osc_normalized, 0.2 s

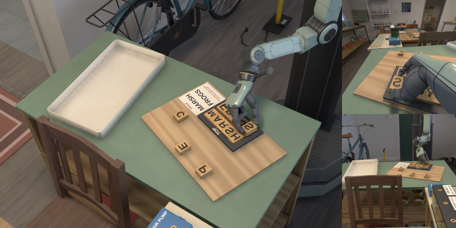R 568 -125 856, 31 51 -81, 86 -50 2, 27, tips 19 25 149, 19 89 150, 8 53 76, -14 51 68. Camera 1613 183 2130, -57 -35 -75, -46 88 -6

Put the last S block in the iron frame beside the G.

[-0.005, -0.010, -0.013, -0.031, -0.046, 0.000, 0.79, 0.000, 0.000, 0.000, 0.000, 0.000, 0.000, 0.000, 0.000, 0.000, 0.000, 0.000, 0.000]
